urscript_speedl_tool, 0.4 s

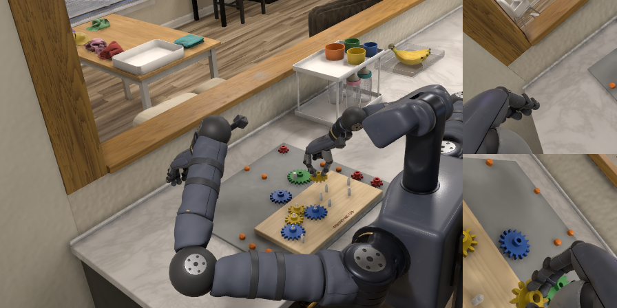R 178 1011 1509, -1 100 1, -93 -1 36, 12, tips 15 32 124, 24 57 126, 7 60 125, -10 42 56, -22 42 51. L -159 789 1158, 0 100 0, 72 0 -69, 96, tips 15 12 123, 21 -106 124, 4 -106 125, -13 -107 122, -28 -104 102. Base. Camera 1109, -5 52 85, 100 10 0

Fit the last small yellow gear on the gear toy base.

speedl(in_tool([0.128, -0.070, -0.023, 0.02, 0.00, -0.13]), a=5) # right
rq_move(255) # right
set_thumb([0.000, 0.000, 0.000]) # right
set_index([0.000, 0.000, 0.000]) # right
set_middle([0.000, 0.000, 0.000]) # right
set_ring([0.000, 0.000, 0.000]) # right
set_little([0.000, 0.000, 0.000]) # right
speedl(in_tool([0.000, 0.000, 0.000, 0.00, 0.00, 0.00]), a=5) # left
rq_move(0) # left
set_thumb([0.000, 0.000, 0.000]) # left
set_index([0.000, 0.000, 0.000]) # left
set_middle([0.000, 0.000, 0.000]) # left
set_ring([0.000, 0.000, 0.000]) # left
set_little([0.000, 0.000, 0.000]) # left
set_base([0.000, 0.000, 0.000])
